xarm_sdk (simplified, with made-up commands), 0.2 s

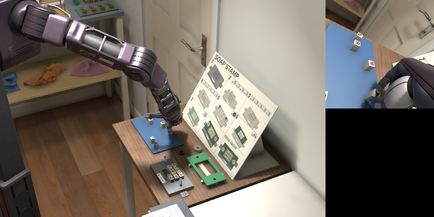R 439 -336 36, 2 1 -100, 84 55 2, 3, tips 12 28 105, 13 50 105, 5 37 60, -9 34 53, -18 33 49. Base. Camera -658 -1270 1140, 61 54 -57, 65 -76 -3
arm.set_servo_cartesian([438.5, -335.6, 35.6, 178.9, 0.2, 123.2])
arm.set_gripper_position(27)
arm.move_thumb(12.4, 28.4, 104.6)
arm.move_index(13.1, 50.1, 105.1)
arm.move_middle(5.1, 37.1, 60.2)
arm.move_ring(-8.5, 33.8, 53.2)
arm.move_little(-17.6, 33.0, 48.6)
base.move(0.0, 0.0, 0.0)

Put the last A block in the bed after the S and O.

arm.set_servo_cartesian([435.4, -338.5, 61.9, 179.4, 0.2, 125.7])
arm.set_gripper_position(0)
arm.move_thumb(13.5, 42.4, 100.8)
arm.move_index(15.1, 38.4, 101.3)
arm.move_middle(5.1, 37.1, 58.1)
arm.move_ring(-8.5, 33.8, 51.2)
arm.move_little(-16.6, 33.0, 46.6)
base.move(0.0, 0.1, 0.0)
